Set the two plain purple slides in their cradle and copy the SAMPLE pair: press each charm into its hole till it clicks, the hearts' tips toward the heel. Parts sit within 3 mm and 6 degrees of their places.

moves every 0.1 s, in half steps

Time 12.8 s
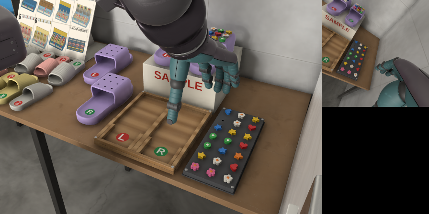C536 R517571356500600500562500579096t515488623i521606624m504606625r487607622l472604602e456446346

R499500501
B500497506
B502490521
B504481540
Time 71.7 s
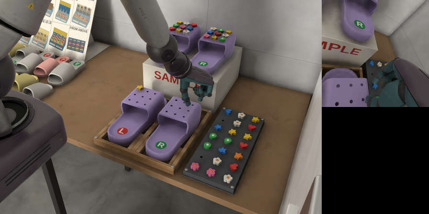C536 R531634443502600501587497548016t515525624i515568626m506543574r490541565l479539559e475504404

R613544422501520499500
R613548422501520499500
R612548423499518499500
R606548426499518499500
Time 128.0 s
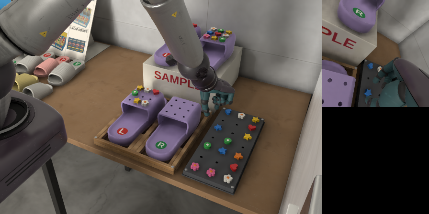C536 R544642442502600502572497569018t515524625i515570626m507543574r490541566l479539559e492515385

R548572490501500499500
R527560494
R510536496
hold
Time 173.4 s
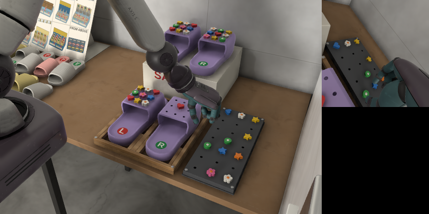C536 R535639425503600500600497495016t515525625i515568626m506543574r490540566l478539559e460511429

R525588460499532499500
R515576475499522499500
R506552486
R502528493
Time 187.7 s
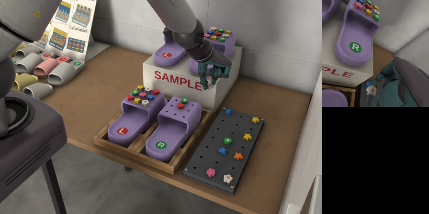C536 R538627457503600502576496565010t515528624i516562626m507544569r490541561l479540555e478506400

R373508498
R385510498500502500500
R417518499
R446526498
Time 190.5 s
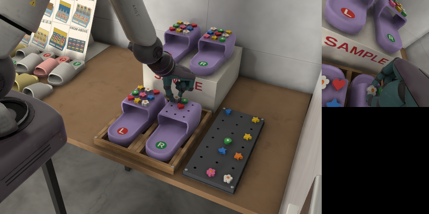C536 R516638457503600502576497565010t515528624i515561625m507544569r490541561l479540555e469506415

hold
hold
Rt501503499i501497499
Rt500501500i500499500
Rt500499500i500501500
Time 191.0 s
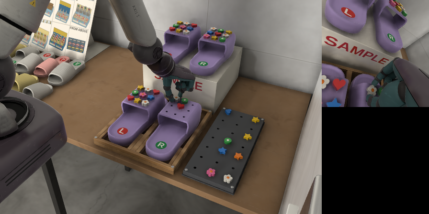C536 R516638457503600502576497565011t515527624i515562626m507544569r490541561l479540555e469506415

Rt500497500i500503500
Rt500495500i500505500
hold
Rt500499500i499505500m500500502r500500502l500500501
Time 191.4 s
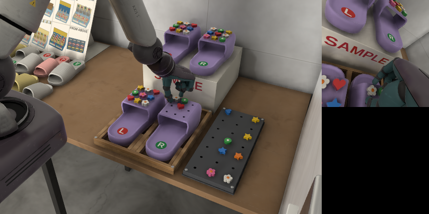C536 R516638457503600502576497565018t515523624i516567626m507544569r490541561l479540555e469506415

Rt500501500m500499503l500499502
Rm500499503l501499503
Rm500500502r500500502
Rm500500502r500500502l500500502
Rr500500502
Rm500500502r500500502l500500501
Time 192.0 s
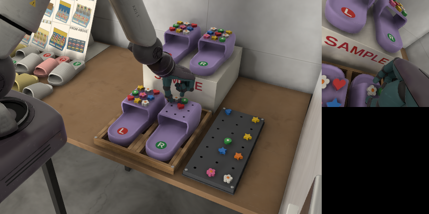C536 R516638457503600502576497565017t515524624i515570626m507543573r490541565l478539559e469506415

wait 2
R499492499
R499484499
R501472499
R506464495
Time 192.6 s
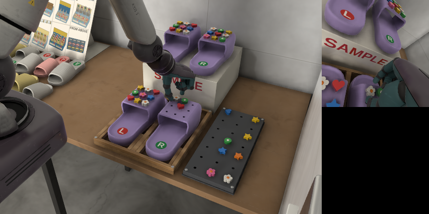C536 R516636457503600502576496565017t515524624i515570626m507543574r490541566l479539559e468505414

R529464484500496500500
R555472471500490500500
R585490456500484500500
R602508448501480501500
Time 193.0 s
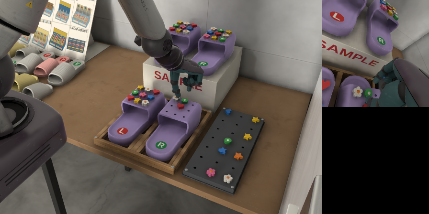C536 R523632453503600502573497568017t515524624i515570626m507543574r490541566l479539559e473503404

R612524444501480501500
R614534443501480501500
R614540443501480499500
R612544442501480499500
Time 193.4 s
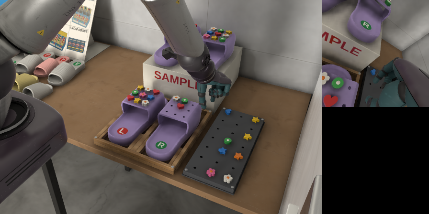C536 R542637444502600502564498577017t515524624i515570626m507543574r490541566l479539559e492515380

R612546442501480499500
R611544443501480499500
R604542447501482499500
R592542452501484499500
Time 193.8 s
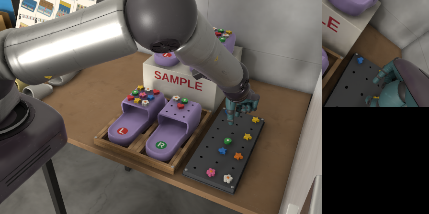C536 R560644435502600502555497584017t515524624i515570626m507543574r490541566l479539559e504539355

R563544465503488500500
R535542479
R512530492
hold
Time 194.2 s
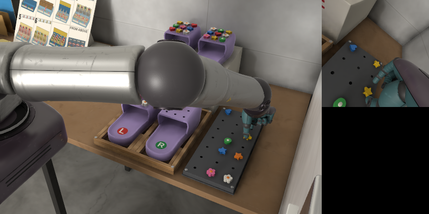C536 R569652431501600503550497586017t515524624i515570626m507543574r490541566l479539559e506555348

hold
hold
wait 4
R497496500
hold
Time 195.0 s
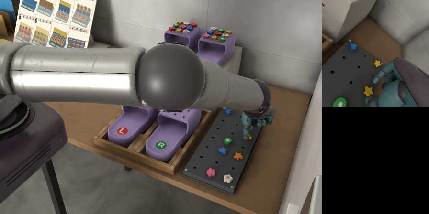C536 R569652431501600503550496586017t515524624i515570626m507543574r490541566l479539559e506556348

hold
hold
R496504498
R496510498
R496514498
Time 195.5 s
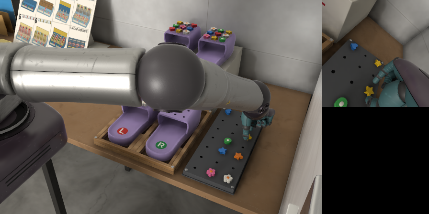C536 R569653431501600503550496586017t515524624i515570626m507543574r490541566l479539559e506556348

R497514500
R497510500
R499508499
hold
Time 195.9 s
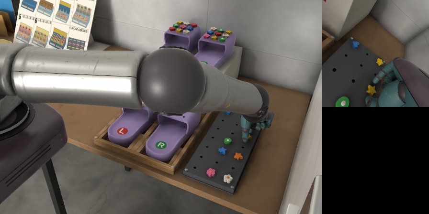C536 R569655431501600503550497586017t515524624i515570626m507543574r490541566l479539559e506558348

hold
hold
R497500500t499504500i500494500
hold
Rt500504500i501494500
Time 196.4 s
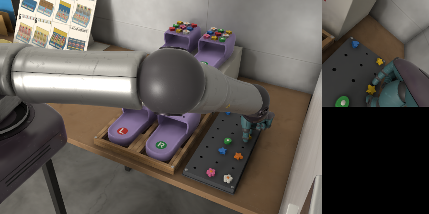C536 R569655431501600503550497586013t515526624i515565626m507543574r490541566l479539559e506558348

Rt500504500i501494500
Rt500504500i501494500
Rt500505500i500494500
Rt500502500i500496499
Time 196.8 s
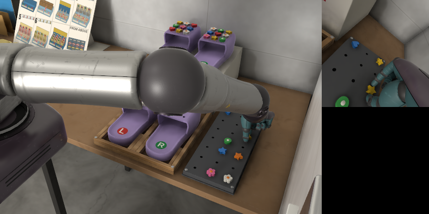C536 R569655431501600503550497586010t515528625i515562627m507543574r490541566l479539559e506558348

Rt501505499i501494498m500500498r500500498l500500499
Rm500500497r500500497l500500498
Rm500500497l501500497
Rm500500497r500500497
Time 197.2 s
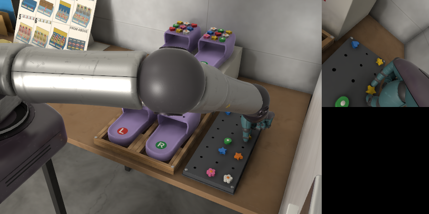C536 R569655431501600503550497586009t515528625i516561626m507543571r490541563l479539557e506558348

hold
Rm500500498l500501499
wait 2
R496494498
R496488498
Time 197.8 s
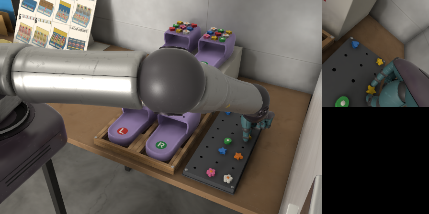C536 R569655431501600503550497586009t515528625i516561626m507543569r490541561l479540556e506558348

R496480498
R497474500
R497464500499498499500
R493454501
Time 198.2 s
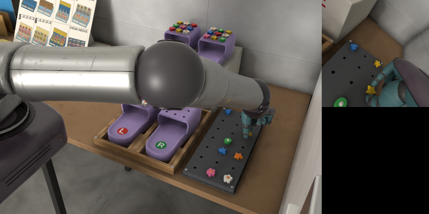C536 R568651431502600503550497587009t515528625i516561626m507543569r490541561l479540556e506555348

R480434508500492500500
R464418517500488500500
R445408526500480500500
R427408533500476500500
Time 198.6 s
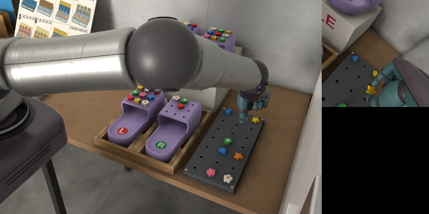C536 R563638434502600503543497590009t515528625i516561626m507543569r490541561l479540556e504546346

R409422541500474500500
R395442549500474500500e480450494
R384466554500476500500
R381484557501476501500
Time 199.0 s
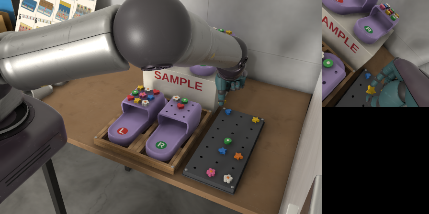C536 R546629442502600503530497595009t515528625i516561626m507543569r490541561l479540556e500537346

R385494553501478501500
R397500547501480501500
R422510534499486501500
R451520521500490500500
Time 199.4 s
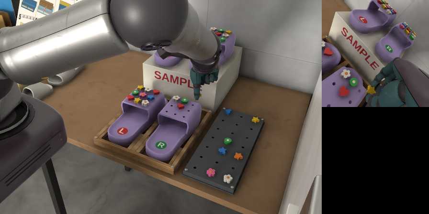C536 R530629449501600503520497598009t515528625i516561626m507543569r490541561l479540556e499532350

R474520510
hold
hold
hold
hold
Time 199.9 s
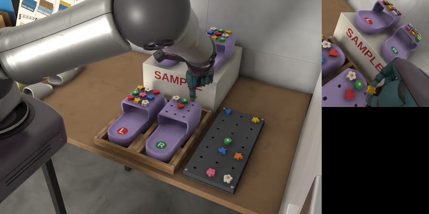C536 R528632450501600504518496598009t515528625i516561626m507543569r490541561l479540556e500532352

R499506499
R501512499
R501516499
R500516500
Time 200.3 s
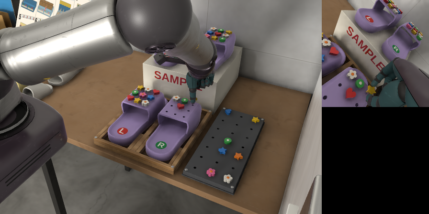C536 R529634450501600504518496598009t515528625i516561626m507543569r490541561l479540556e501534352

R499514499
R497514500
R499514499
R499514499
